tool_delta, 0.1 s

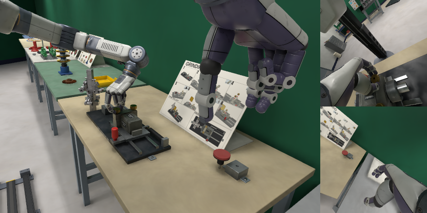R 96 100 252, 0 100 0, 87 0 49, 71, tips 15 4 124, 23 90 126, 6 90 125, -10 41 66, -22 39 59. L -160 347 799, 1 100 -2, 71 0 70, 21, tips 15 -28 124, 24 -64 125, 6 -65 125, -10 -43 56, -22 -41 51. Base. Camera 466, 1 38 92, 100 -4 0

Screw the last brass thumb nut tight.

R500499500500500500501t500500500i500500500m500500500r500500500l500500500 L499499499500501530501t500501501i500499501m500499501r499501500l501500500 B500500500
